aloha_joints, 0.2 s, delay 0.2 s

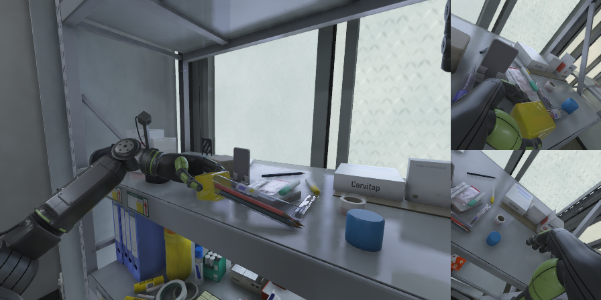R joints 165 -1 -92 42 -61 115 -131, 296 12 1551, 0 0 -100, 100 0 0, 96, tips 15 -12 123, 21 106 124, 4 106 125, -13 107 122, -28 104 102. L joints 114 83 -78 86 149 -74 33, 401 337 1370, -16 -94 -32, -99 17 0, 50, tips 14 -12 124, 24 -77 125, 6 -76 125, -10 -43 56, -22 -42 51. Torso joints 466. Camera 94 61 1496, 78 61 -14, 62 -79 0
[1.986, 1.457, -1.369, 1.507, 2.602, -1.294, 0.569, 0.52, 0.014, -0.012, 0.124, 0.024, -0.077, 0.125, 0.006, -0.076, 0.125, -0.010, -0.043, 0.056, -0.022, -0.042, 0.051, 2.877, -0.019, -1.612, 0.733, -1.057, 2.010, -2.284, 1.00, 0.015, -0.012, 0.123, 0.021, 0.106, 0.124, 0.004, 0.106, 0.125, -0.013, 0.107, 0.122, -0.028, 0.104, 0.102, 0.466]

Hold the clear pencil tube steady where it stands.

[1.992, 1.449, -1.363, 1.504, 2.574, -1.312, 0.572, 0.36, 0.016, -0.031, 0.122, 0.023, -0.067, 0.124, 0.006, -0.067, 0.123, -0.010, -0.042, 0.057, -0.022, -0.042, 0.051, 2.877, -0.019, -1.612, 0.733, -1.057, 2.010, -2.284, 1.00, 0.015, -0.012, 0.123, 0.021, 0.106, 0.124, 0.004, 0.106, 0.125, -0.013, 0.107, 0.122, -0.028, 0.104, 0.102, 0.466]
